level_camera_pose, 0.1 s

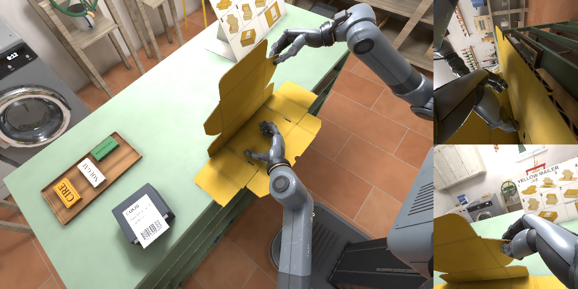R 145 470 549, -68 57 -45, -55 1 84, 0, tips 16 44 123, 24 56 124, 6 59 124, -14 63 121. L 82 628 351, -63 49 60, -63 11 -77, 76, tips 15 -1 124, 28 -93 125, 6 -94 124, -17 -95 121. Base. Camera 646, -7 87 48, 100 8 0
R536618387432557455445501584000t500500500i500500500m500500500r500500500 L520657338437549560437511423076t500500500i500500500m500500500r500500500 B500500500

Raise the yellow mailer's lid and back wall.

R536618388433558453443501582000t504524489i499485493m500492497r500498499 L520660338436551558437509423078t502501500i500499500r500499500
